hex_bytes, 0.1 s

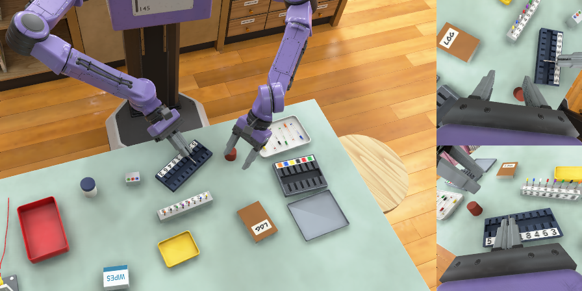R 6 1157 730, 64 56 -53, -64 0 -77, 4. L 156 1125 697, -33 87 -37, -75 0 67, 60. Camera 1204, 7 83 55, 100 -9 0

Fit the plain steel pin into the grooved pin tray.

7F080180C800800800FFF8008008008008008005D6
